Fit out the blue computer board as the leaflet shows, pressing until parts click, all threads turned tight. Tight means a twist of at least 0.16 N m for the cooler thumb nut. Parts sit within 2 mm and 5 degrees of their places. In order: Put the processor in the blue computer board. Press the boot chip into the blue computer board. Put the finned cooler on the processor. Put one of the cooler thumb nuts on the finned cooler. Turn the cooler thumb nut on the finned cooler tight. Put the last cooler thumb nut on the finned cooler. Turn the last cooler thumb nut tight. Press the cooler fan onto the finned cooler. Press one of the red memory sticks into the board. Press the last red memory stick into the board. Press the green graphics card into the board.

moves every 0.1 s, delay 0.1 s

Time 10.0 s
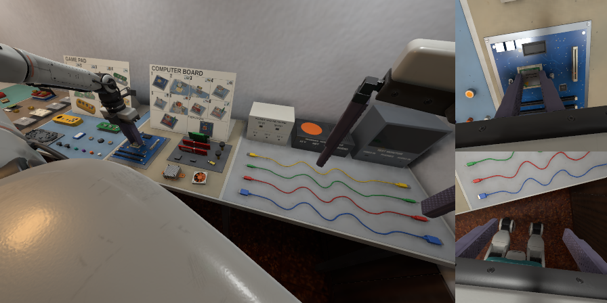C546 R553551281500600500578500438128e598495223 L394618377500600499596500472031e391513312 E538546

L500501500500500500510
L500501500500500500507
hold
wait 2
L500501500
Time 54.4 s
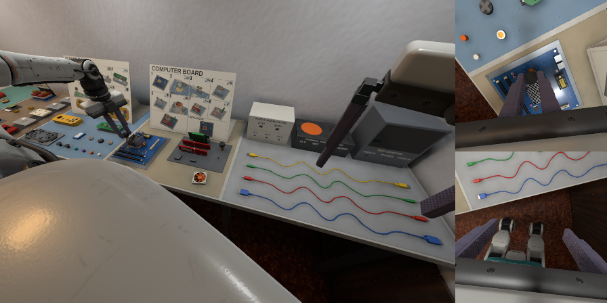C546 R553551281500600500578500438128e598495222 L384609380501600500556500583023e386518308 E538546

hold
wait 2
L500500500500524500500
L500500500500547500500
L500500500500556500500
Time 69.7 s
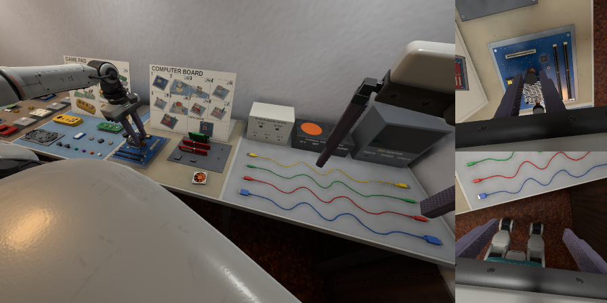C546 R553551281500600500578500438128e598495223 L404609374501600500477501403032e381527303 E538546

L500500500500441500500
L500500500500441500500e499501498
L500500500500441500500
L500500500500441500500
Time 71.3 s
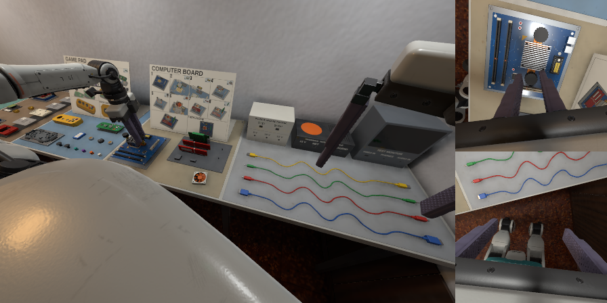C546 R553551281500600500578500438128e598495223 L404609374500600500482500598032e381525304 E538546

L500500500500464500500
L501500500500484499500
hold
hold
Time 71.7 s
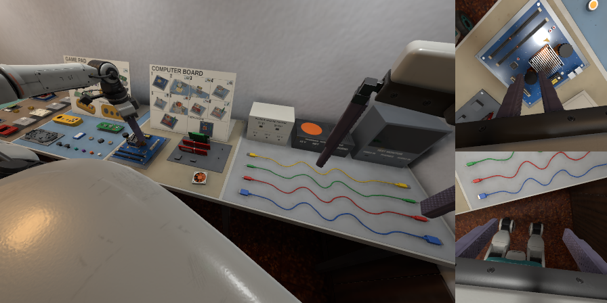C546 R553551281500600500578500438128e598495222 L404608374500600501433500574024e381526303 E538546

hold
hold
hold
L500500500500524500500
L500500500500549500500
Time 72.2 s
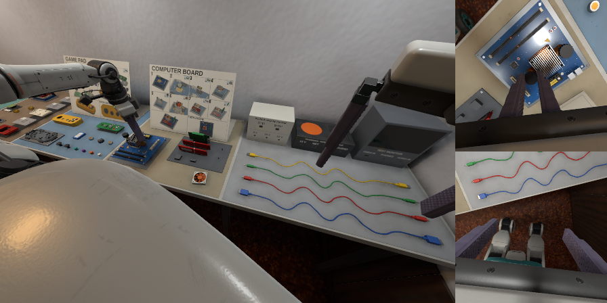C546 R553551281500600500578500438128e598495222 L404608374501600501436500577022e381526303 E538546

L500500500500558501500
L500500500500559501500
L500500500500559500500
L500500500500559500500e499504499
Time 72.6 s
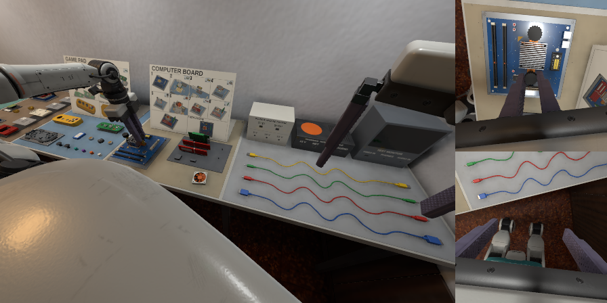C546 R553551281500600500578500438128e598495222 L404608374500600500517500599022e381526304 E538546

L500500500501559500500
L500500500501559500500
L500500500501559500500
L500500500501559500500
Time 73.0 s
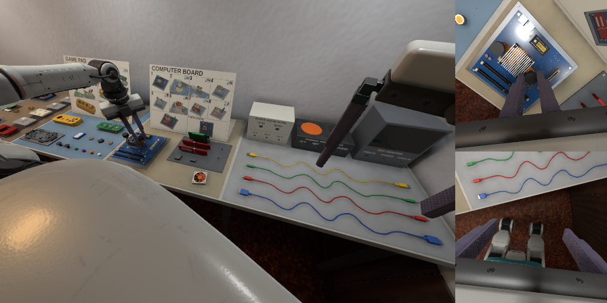C546 R553551281500600500578500438128e598495222 L404608374500600500587500549022e381527304 E538546

L500500500501559500500
L500500500500560500500
L500500500500560500500
L500500500500559500500e499503499
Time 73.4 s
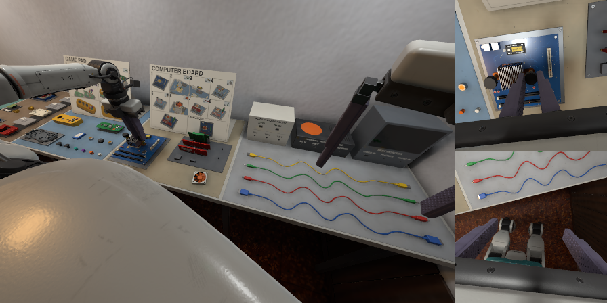C546 R553551281500600500578500438128e598495222 L404608374500600500593500463022e381526304 E538546

L500500500500559500500
L500500500500559500500
L500500500500559500500
L500500500500559500500
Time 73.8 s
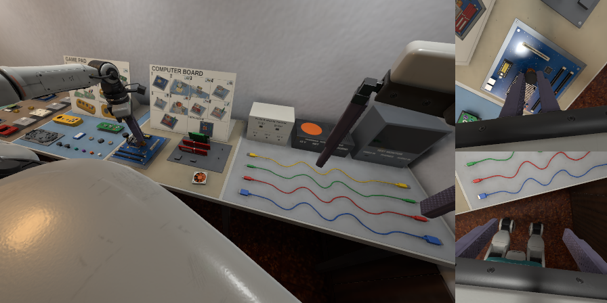C546 R553551281500600500578500438128e598495223 L404609374500600500530500404022e381527304 E538546

L500500500501559500500
L500500500501559500500
L500500500500559500500e499504499
L500500500501559500500
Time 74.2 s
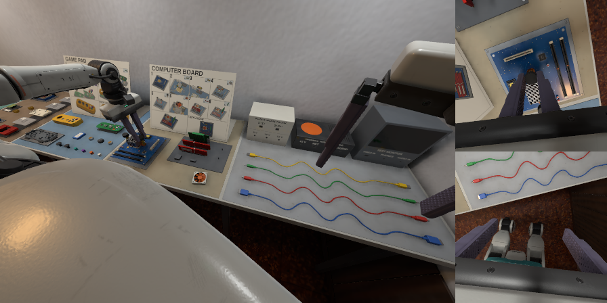C546 R553551281500600500578500438128e598495222 L404609374500600500444500417022e381527304 E538546

L500500500501559500500
L500500500500555500510
L500500500500536500500
L500500500500516500500
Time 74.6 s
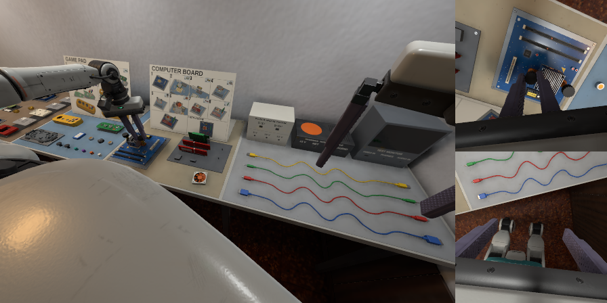C546 R553551281500600500578500438128e598495222 L404609374500600500401500484022e381528304 E538546

hold
hold
hold
hold
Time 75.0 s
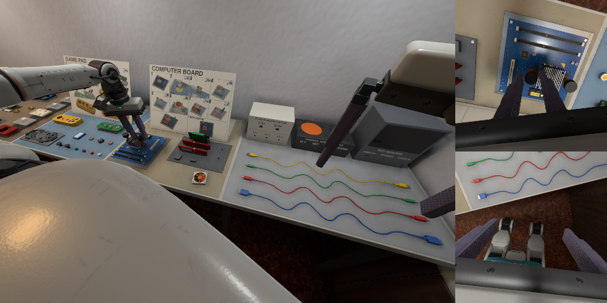C546 R553551281500600500578500438128e598495222 L404609374500600500400500491032e381528304 E538546

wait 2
L500499500500476499500
L500499500500451499500
L500500500500442500500
L500501500500441500500
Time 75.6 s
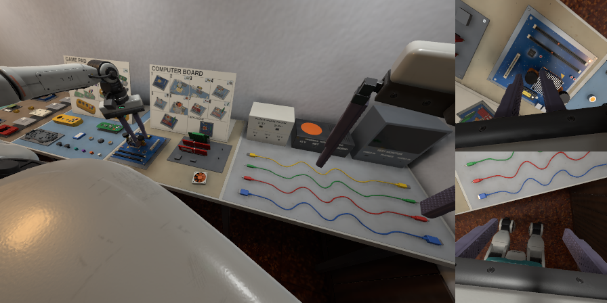C546 R553551281500600500578500438128e598495223 L404608374501600500415501447032e381527304 E538546

L500500500500441500500e500502501
L500500500499441500500
L500500500500441500500
L500500499500441500500
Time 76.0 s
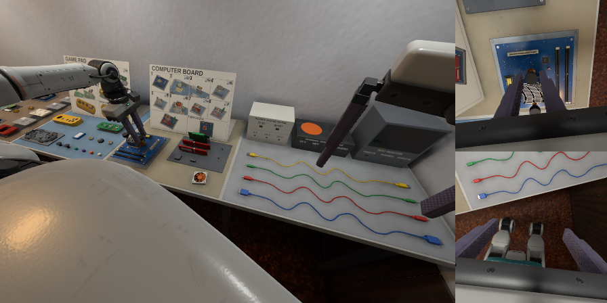C546 R553551281500600500578500438128e598495222 L404608374500600500487500401032e381527304 E538546

L500499500500441499500
L500500500500441499500
L500500500500441500500
L500500500500441500500e500502501
